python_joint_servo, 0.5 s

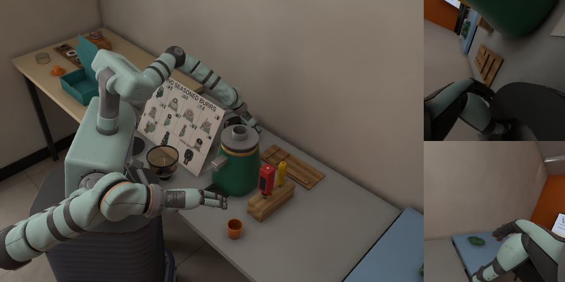R joints 88 137 -43 107 152 -63 44, 397 -403 524, 43 45 -78, 90 -21 37, 75, tips 13 -5 105, 18 83 106, 3 84 106. L joints 86 88 -102 93 100 -21 -20, 569 434 42, 18 30 -94, -75 66 6, 43, tips 14 -11 105, 17 -67 105, 3 -66 105. Torso joints 173. Base. Camera 424 -966 1193, -2 75 -66, 100 3 1
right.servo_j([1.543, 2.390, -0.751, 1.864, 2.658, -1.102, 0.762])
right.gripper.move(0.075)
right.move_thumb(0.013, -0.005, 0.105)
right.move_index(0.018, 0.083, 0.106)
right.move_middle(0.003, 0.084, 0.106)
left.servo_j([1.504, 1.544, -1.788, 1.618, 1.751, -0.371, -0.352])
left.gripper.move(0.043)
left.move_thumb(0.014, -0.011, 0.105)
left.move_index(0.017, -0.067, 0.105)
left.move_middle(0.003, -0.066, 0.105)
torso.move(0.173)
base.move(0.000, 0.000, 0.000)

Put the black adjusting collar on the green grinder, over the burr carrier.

right.servo_j([1.544, 2.391, -0.752, 1.864, 2.658, -1.102, 0.761])
left.servo_j([1.258, 1.574, -1.481, 1.570, 2.367, -0.569, -1.190])
left.gripper.move(0.028)
left.move_thumb(0.013, -0.035, 0.100)
left.move_index(0.017, -0.051, 0.102)
left.move_middle(0.004, -0.058, 0.103)
